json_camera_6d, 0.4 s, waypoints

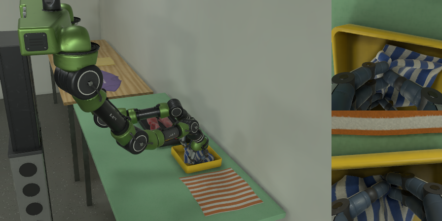R 161 265 1781, -5 89 45, -92 14 -37, 0, tips 0 -6 141, 12 8 143, -12 8 143. L 120 184 1848, 5 94 34, 89 -20 41, 0, tips 0 4 142, 12 -6 145, -12 -3 144. Base. Camera 1014, 3 -90 -43
{"right": {"position": [0.161, 0.265, 1.781], "rotation": [0.396, 0.433, -0.810, -0.917, 0.141, -0.373], "gripper": 0.000, "thumb": [0.000, -0.006, 0.141], "index": [0.012, 0.008, 0.143], "middle": [-0.012, 0.008, 0.143]}, "left": {"position": [0.120, 0.184, 1.848], "rotation": [-0.451, -0.284, 0.846, 0.891, -0.199, 0.408], "gripper": 0.000, "thumb": [0.000, 0.004, 0.142], "index": [0.012, -0.006, 0.145], "middle": [-0.012, -0.003, 0.144]}, "base": [0.000, 0.000, 0.000]}

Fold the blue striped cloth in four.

{"right": {"position": [0.164, 0.267, 1.783], "rotation": [0.396, 0.433, -0.810, -0.917, 0.141, -0.373], "gripper": 0.000, "thumb": [0.000, 0.000, 0.139], "index": [0.012, 0.003, 0.142], "middle": [-0.012, 0.002, 0.142]}, "left": {"position": [0.120, 0.184, 1.848], "rotation": [-0.451, -0.284, 0.846, 0.891, -0.199, 0.409], "gripper": 0.000, "thumb": [0.000, -0.003, 0.139], "index": [0.012, 0.004, 0.141], "middle": [-0.012, 0.002, 0.142]}, "base": [0.000, 0.000, 0.000]}
